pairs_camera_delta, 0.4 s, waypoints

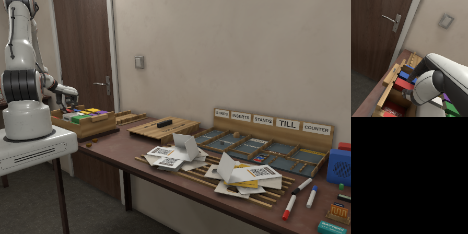R -631 -43 1613, -3 87 49, 64 -36 68, 9, tips 22 45 176, 22 87 178, 10 64 89, -14 61 79, -31 59 73. Base. Camera 470, -2 -97 -25

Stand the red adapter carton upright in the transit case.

position x=+0 y=+2 z=+1 grip=-9 thumb thumb_x=+1 thumb_y=+7 thumb_z=-2 index index_x=+1 index_y=-8 index_z=-3 middle middle_x=+0 middle_y=+0 middle_z=+0 ring ring_x=+0 ring_y=+0 ring_z=+0 little little_x=+1 little_y=-1 little_z=+1 | base forward=+0 left=+0 turn_left=+0.0
